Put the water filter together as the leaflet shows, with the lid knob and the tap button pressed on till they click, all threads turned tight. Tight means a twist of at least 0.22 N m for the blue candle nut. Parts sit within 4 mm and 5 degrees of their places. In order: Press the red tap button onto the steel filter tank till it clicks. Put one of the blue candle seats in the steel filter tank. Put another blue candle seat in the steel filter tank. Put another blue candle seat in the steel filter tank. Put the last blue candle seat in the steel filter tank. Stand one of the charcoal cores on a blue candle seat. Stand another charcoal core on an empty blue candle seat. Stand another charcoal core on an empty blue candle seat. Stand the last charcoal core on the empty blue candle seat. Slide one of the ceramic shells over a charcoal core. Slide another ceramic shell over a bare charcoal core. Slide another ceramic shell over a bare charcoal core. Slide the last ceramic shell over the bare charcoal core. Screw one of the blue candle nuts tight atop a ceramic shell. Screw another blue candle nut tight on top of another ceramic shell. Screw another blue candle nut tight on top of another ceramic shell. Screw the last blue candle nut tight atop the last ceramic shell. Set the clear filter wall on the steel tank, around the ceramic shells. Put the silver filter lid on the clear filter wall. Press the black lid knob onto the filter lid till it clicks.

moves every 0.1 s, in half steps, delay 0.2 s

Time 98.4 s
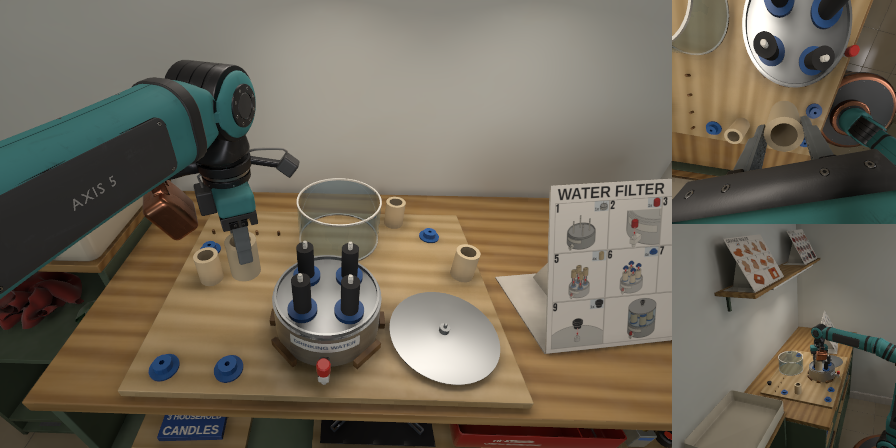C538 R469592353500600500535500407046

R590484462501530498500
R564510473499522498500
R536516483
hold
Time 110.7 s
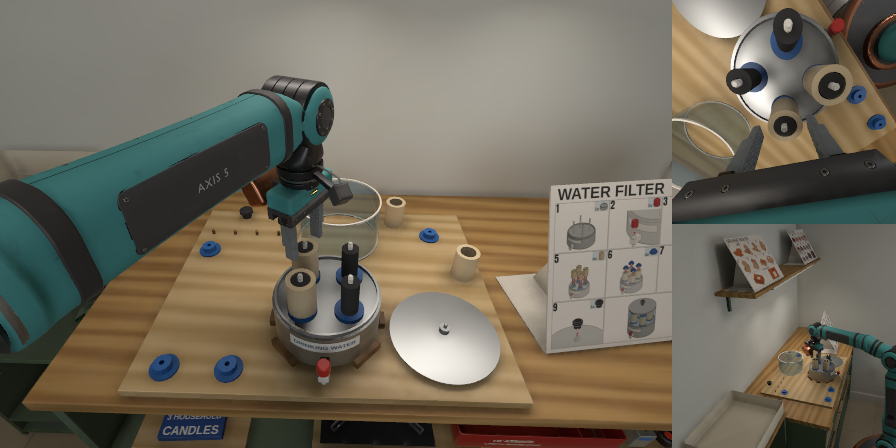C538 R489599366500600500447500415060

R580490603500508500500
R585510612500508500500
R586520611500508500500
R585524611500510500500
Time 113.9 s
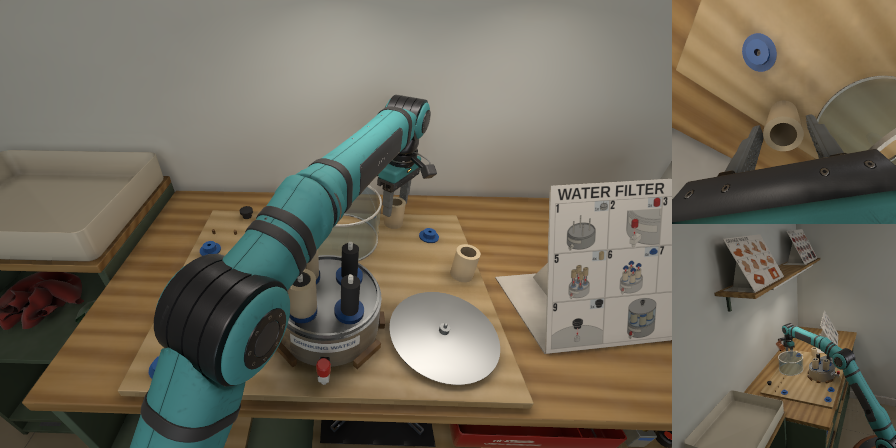C538 R539630432501600500433500426060

hold
hold
R499496499
hold
R499496499500500500490
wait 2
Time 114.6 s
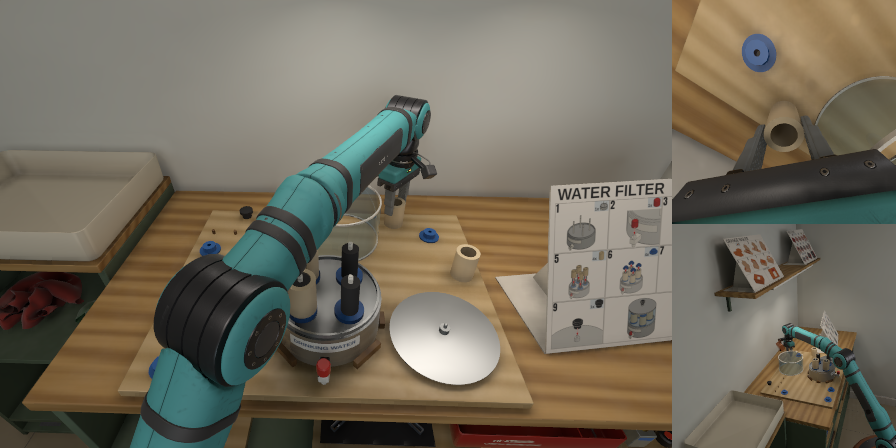C538 R539630432500600500433500426047

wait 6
R499468499
R499438499
R497398497
R496372493
R491354481500502500500
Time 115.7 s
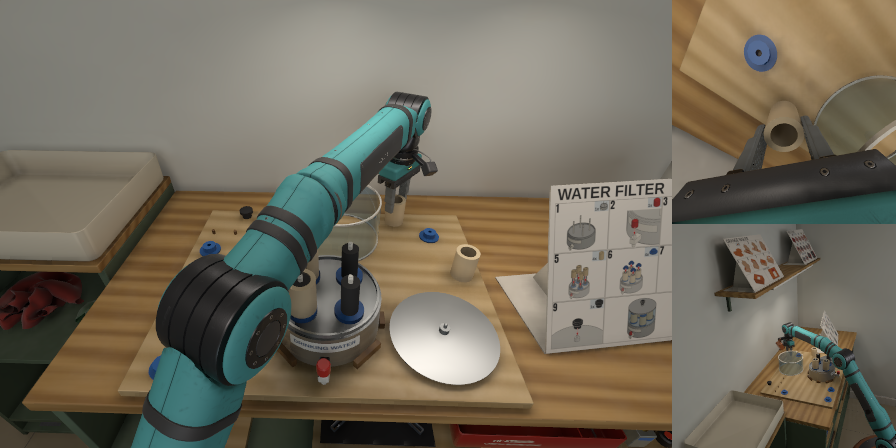C538 R539625432500600500433500426047

R483352467500504500500
R471370438500510500500
R459394410500514500500
R446420383500516500500
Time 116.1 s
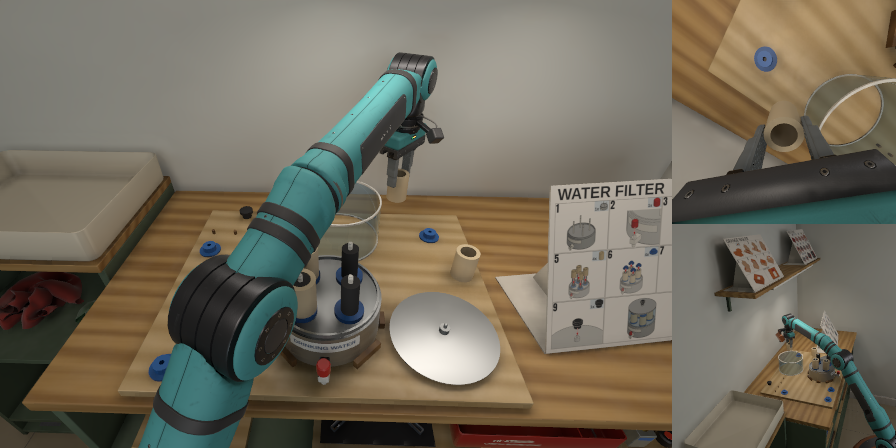C538 R538604430500600500432500426047

R440440369500518500500
R435454363500520500500
R433462361500520500500
R434464358500520500500
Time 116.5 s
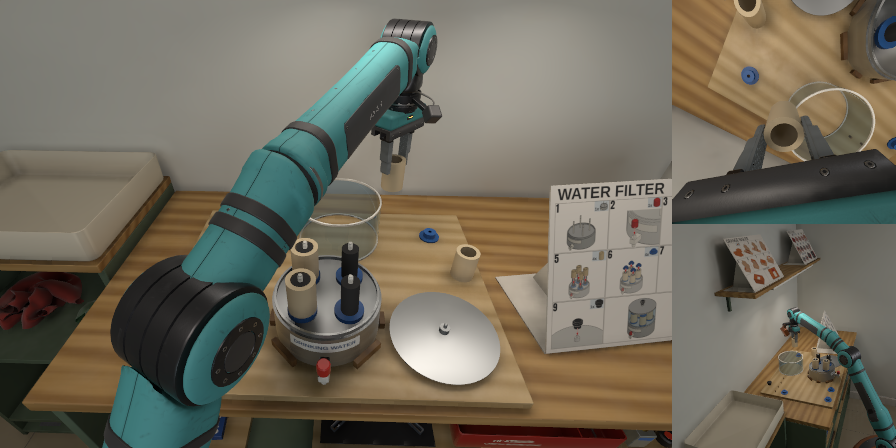C538 R530592412500600500426500433047

R435464357500520500500
R434462358500520500500
R436464359500520500500
R435474361500520500500
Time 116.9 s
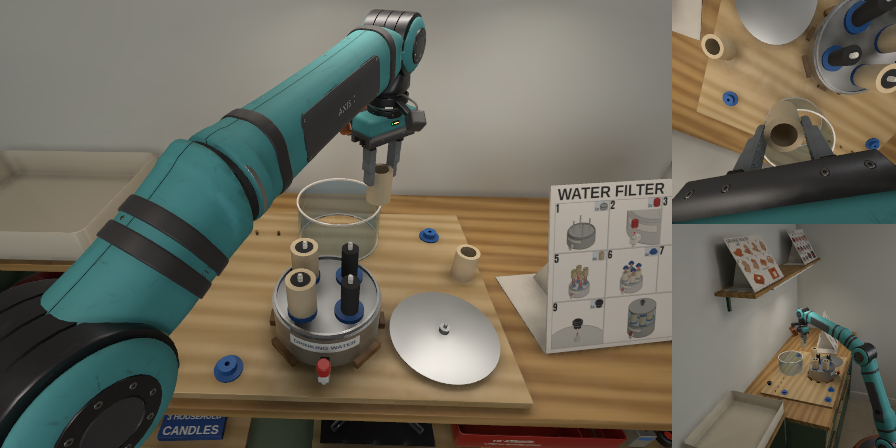C538 R520587391500600500419500441047

R440488371500520500500
R452510399
R469526435500510500500
R485528466
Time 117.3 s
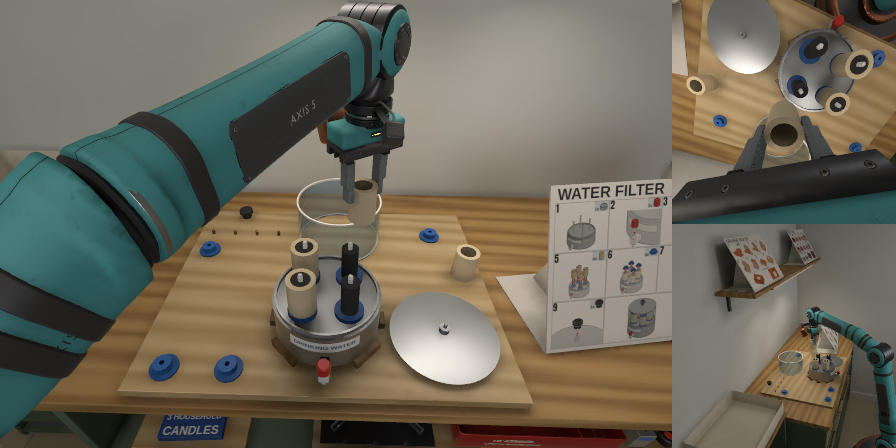C538 R512583372500600500414500449047

hold
hold
hold
R497496496
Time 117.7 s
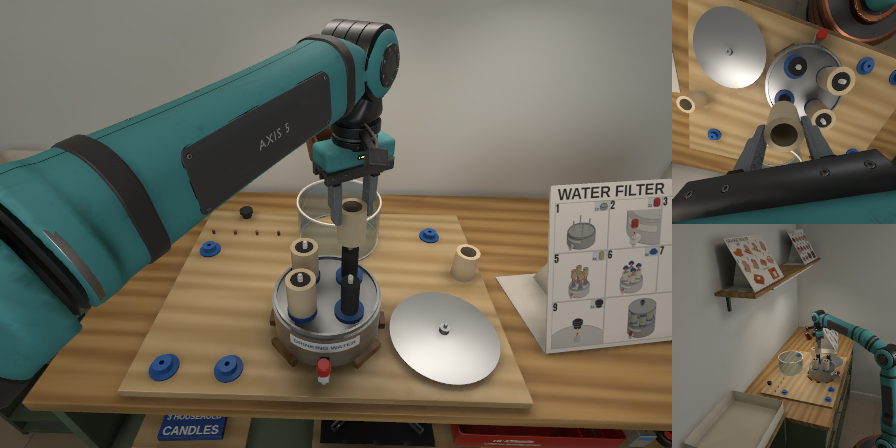C538 R508588364500600500412500453047

hold
R497498496
R497506496
R496514498
R496522498
R498524499
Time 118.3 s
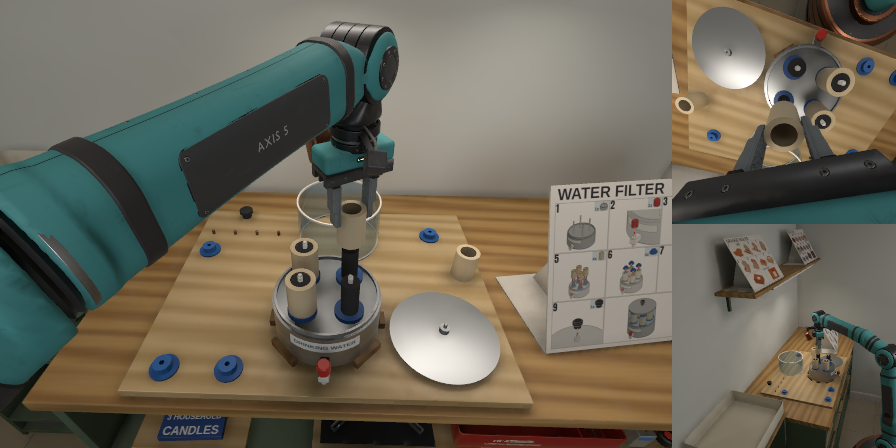C538 R508588364500600500412500453047

R499520497
R499514497
R499508497
hold
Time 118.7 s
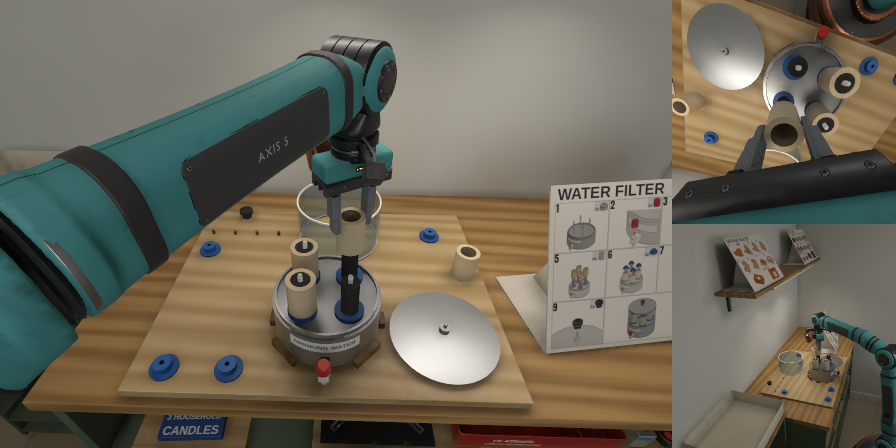C538 R508592364500600500412500453047

hold
hold
hold
R497514496
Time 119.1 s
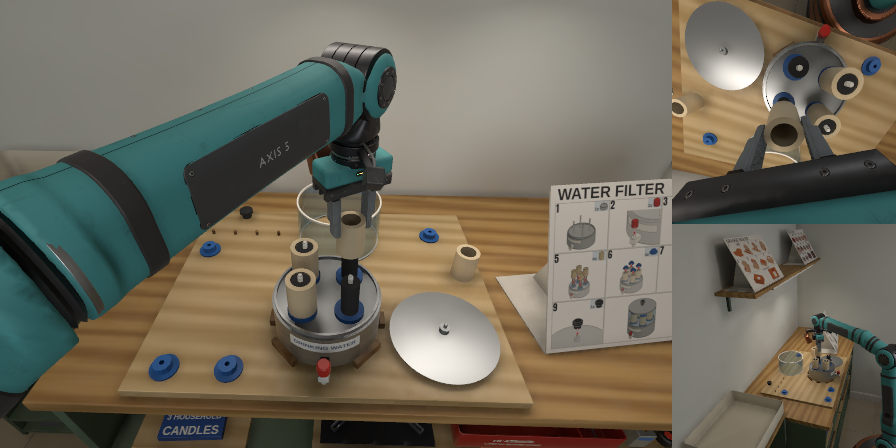C538 R508593364500600500412500453047

R497532496
R497550496
R499558497
R499558497
R499550497
